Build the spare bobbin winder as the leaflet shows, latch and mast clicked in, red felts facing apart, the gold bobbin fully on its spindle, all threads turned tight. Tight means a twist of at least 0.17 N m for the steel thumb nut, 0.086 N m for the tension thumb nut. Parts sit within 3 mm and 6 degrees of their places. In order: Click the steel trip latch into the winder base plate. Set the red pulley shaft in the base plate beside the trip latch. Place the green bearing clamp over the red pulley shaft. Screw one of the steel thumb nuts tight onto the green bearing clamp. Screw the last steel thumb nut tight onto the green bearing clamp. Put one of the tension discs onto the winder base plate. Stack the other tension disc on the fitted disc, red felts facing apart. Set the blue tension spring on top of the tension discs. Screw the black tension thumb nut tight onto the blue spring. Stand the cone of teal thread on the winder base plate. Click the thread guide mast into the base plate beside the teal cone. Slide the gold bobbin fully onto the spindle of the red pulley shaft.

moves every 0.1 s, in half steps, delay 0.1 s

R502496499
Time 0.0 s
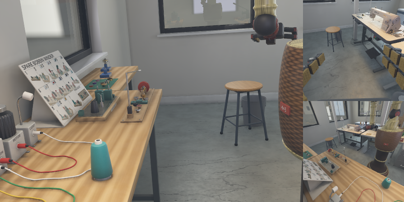C516 R627550621543530585590495457132e602425556

R500496492501506504500
R499494481503514511500
R497490468505524518500
R492490456505534525500
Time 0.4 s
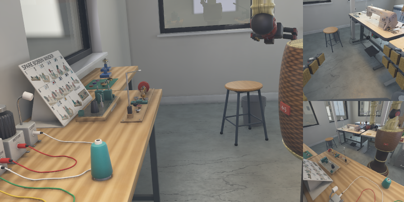C516 R627549618547531583587501450132e601425554

R486490442507546531500
R482490428511556539500
R475490422514562544500
R472492419513564546500
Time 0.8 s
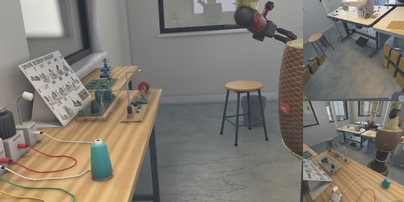C516 R623548605564540565561525424132e595419545

R468494417515562546500
R462496416516562544500
R458498417516564544500
R451498419516564544500
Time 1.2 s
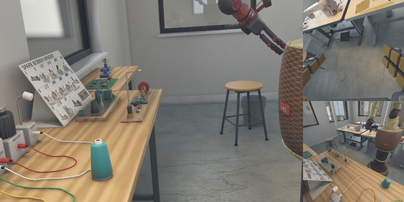C516 R615547586572558539509548413132e596411536

R447498418515564542500
R443496418515566542500
R440496420515568542500
R438496421513568541500
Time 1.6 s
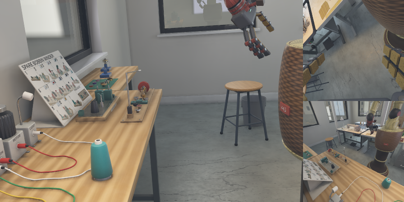C516 R603547569563576515453553429132e601405529

R435494424511568541500
R430490427509568538500
R427488428506570537500
R427486430504570537500
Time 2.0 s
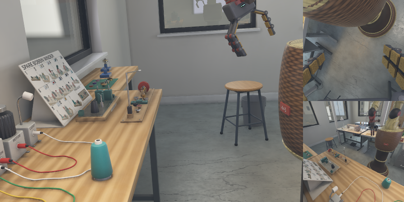C516 R588546552541591497413538469132e609399521

R426484434504570535500
R425480436502572534500
R424478440498572535500
R425476442496572534500
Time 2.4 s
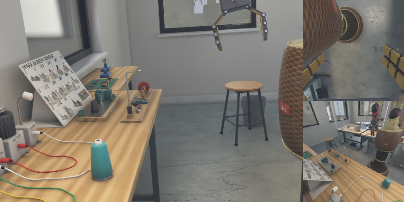C516 R571543538512598487403514521132e618395513

R427472445493574531500
R428470447489574530500
R431468452487572530500
R432466455485572529500
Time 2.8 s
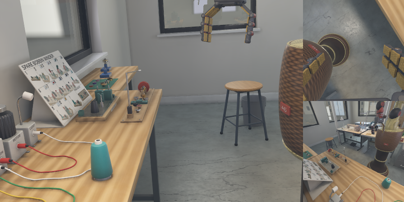C516 R555538526482597484428497569132e628393506

R441466460484566526500
R454470465483554522500
R466476475487542517500
R478482483488532511500
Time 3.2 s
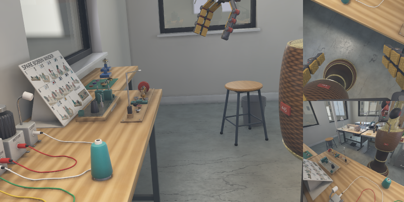C516 R543532517459591488466497594132e637393502

R486488492491518508500
hold
hold
hold
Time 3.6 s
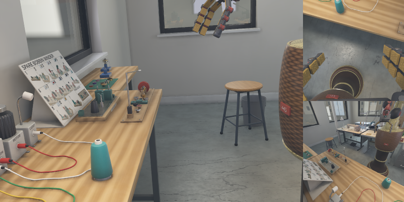C516 R540530516454588490478500597132e639393501

R502496501500500500500
hold
B502496498
B506490496
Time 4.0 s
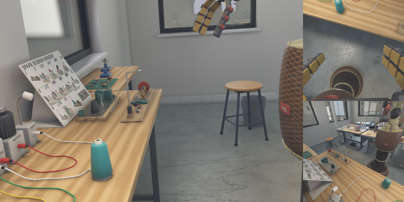C516 R540530516454588490478500597132e639393501

B511483493
B515477490
R498500506 B519471487
B522465485
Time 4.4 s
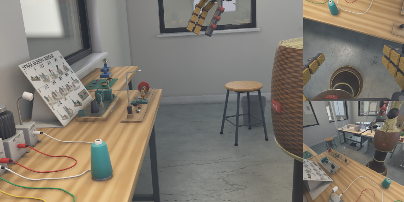C516 R534530526454588491480500598132e634393507

B525459483
B528454481
B531450479
B533447477
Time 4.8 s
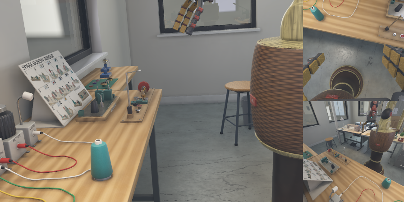C516 R523530550453588493486500599132e622393525

B534444476
B536442475
B537440475
B537439475
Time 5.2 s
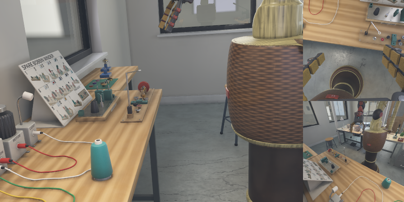C516 R509530582453588497493500600132e607393549

B537440474
B536441474
B535442476
B534445477
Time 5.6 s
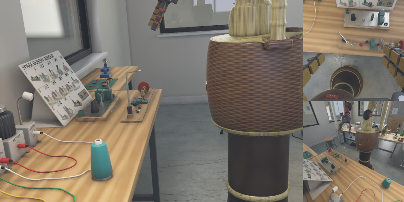C516 R498530618453588500501500600132e593393577

B532448478
B530452479
B527456481
B524461484
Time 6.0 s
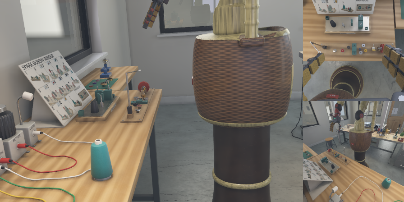C516 R491530649453588503507500600132e583393602

B520467486
B517473489
B513480491
B509486494
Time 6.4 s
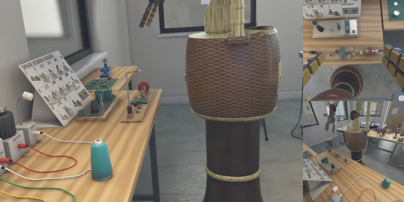C516 R487530668453588505511500599132e577393619

B505492497
hold
hold
hold
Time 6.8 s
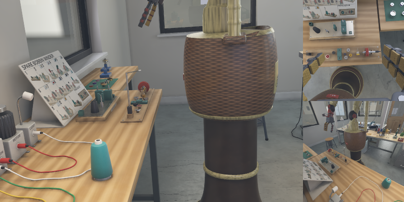C516 R487530671453588506512500599132e576393623

hold
hold
hold
hold
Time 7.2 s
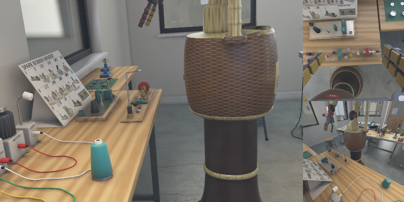C516 R487530671453588506512500599132e575393624

hold
hold
R502506501e498508501
R502518501e498520501
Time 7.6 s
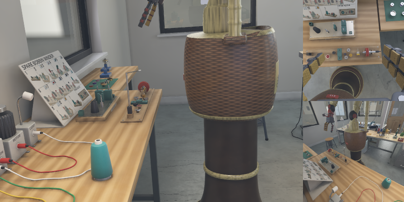C516 R487530671453588506512500599132e575393623

R502532501e498534501
R502542501e498542501
R504552501e494550505
R504548501e497548503
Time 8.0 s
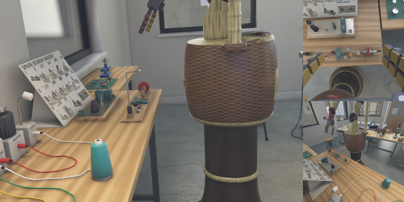C516 R487539671454588506512500599132e575400624

R502544501e498546501
R502542501e499544502
R502540499e500544500
R502538501e500542500
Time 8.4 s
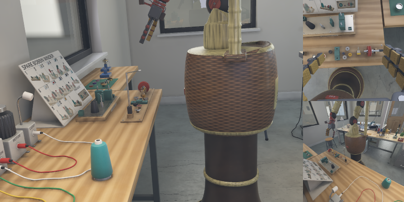C516 R487550671453588506512500599132e574410624

R504538501e500542500
R504540501e498542501
R502538501e498540501
R502532501e500538500
